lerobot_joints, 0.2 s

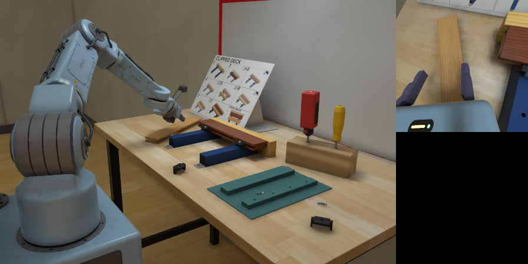R joints -66 63 -38 86 -26 -15 -110, 621 479 61, 71 36 -60, 45 -89 0, 72. Torso joints 518. Base. Camera -52 -665 431, 52 80 -31, 84 -55 0
{"j1.pos": -66.2, "j2.pos": 62.6, "j3.pos": -38.4, "j4.pos": 85.5, "j5.pos": -25.6, "j6.pos": -15.2, "j7.pos": -109.5, "grip.pos": 99, "t1.pos": 517.6, "forward.pos": 0.0, "left.pos": 0.0, "turn_left.pos": 0.0}

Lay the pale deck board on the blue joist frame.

{"j1.pos": -66.3, "j2.pos": 62.8, "j3.pos": -38.5, "j4.pos": 85.3, "j5.pos": -25.5, "j6.pos": -15.2, "j7.pos": -109.5, "grip.pos": 99, "t1.pos": 517.6, "forward.pos": 0.0, "left.pos": 0.1, "turn_left.pos": 0.0}
